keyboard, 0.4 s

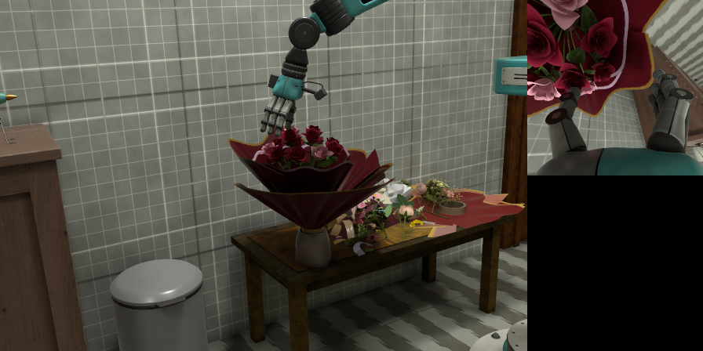R 29 202 1224, -29 96 5, -41 -7 -91, 95, tips 0 -56 122, 19 54 123, 0 54 123, -19 54 123. Camera 604, -1 25 97, 100 6 0

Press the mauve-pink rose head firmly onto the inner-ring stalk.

> f3
